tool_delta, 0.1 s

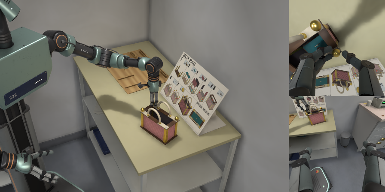R -362 1035 845, 81 50 29, 34 0 -94, 126, tips 0 -75 146, 12 74 147, -12 74 147. L 58 1112 1355, 0 100 0, -14 0 99, 24, tips 0 21 145, 12 -20 146, -12 -19 146. Base. Camera 1251, 1 62 78, 100 -1 0

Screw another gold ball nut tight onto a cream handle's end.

R500500500500500500500i500500500m500500500 L500500500500500500492t500496500i500504500m500504500 B500500500
